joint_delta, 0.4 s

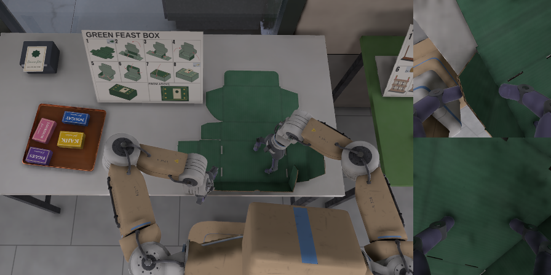R joints 85 -2 -110 56 -61 19 -55, 418 -35 19, -13 24 -96, -89 -45 1, 76, tips 0 -47 146, 0 46 146. L joints 87 28 -110 128 -65 -29 -18, 302 155 40, 19 -17 -97, 89 -37 24, 43, tips 0 29 131, 0 -31 131. Torso joints 490. Base. Camera 29 160 1297, 34 1 -94, 5 -100 1

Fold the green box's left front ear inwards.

R486501495497514488497501t500497500i500497501 L502505502340582587214481t500493496i500517493 T501 B500500500
